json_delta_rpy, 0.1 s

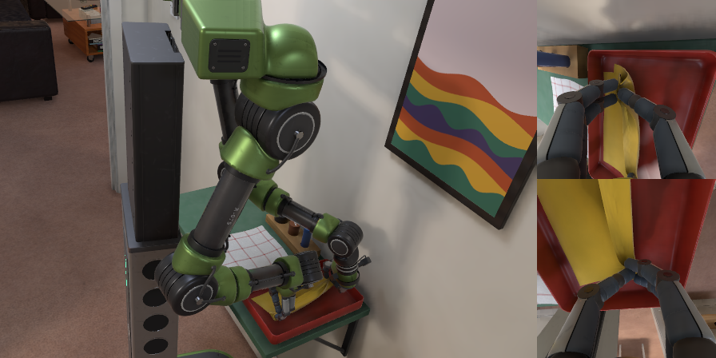R 220 -109 856, 0 0 -100, 24 -97 0, 0, tips 0 3 142, 12 6 147, -12 16 145. L 408 -56 881, 12 54 -83, 21 -84 -51, 0, tips 0 -3 142, 12 -19 146, -12 -19 146. Base. Camera -227 -966 1929, 32 77 -56, 94 -30 13

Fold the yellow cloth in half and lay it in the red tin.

{"left": {"position": {"x": 0.5, "y": 0.5, "z": -8.1}, "rotation": {"roll": -0.8, "pitch": -0.3, "yaw": 0.0}}}
